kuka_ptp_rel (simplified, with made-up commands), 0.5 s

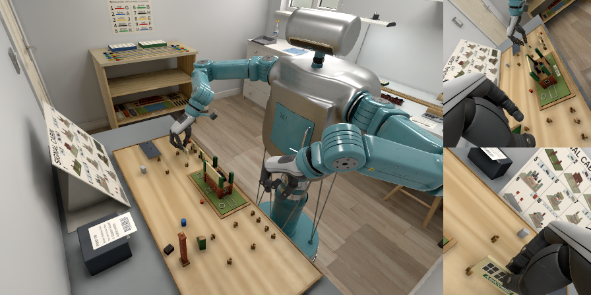R joints 84 52 -81 118 47 -77 69, 523 -206 93, 0 0 -100, 100 0 0, 0, tips 14 37 124, 21 51 126, 4 54 125. L joints 105 65 -81 100 116 -73 -34, 481 264 233, 0 0 -100, -35 94 0, 12, tips 15 -27 125, 15 -66 126, 7 -43 74. Torso joints 283. Base. Camera 844 542 680, -46 -66 -59, -84 54 4

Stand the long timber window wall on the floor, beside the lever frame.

R: PTP_REL {A1 9.57, A2 -12.90, A3 2.40, A4 2.69, A5 6.38, A6 -15.67, A7 8.47}
R: GRIP(0.0)
L: PTP_REL {A1 0.02, A2 0.03, A3 0.01, A4 0.08, A5 -0.01, A6 0.01, A7 0.05}
L: GRIP(12.1)
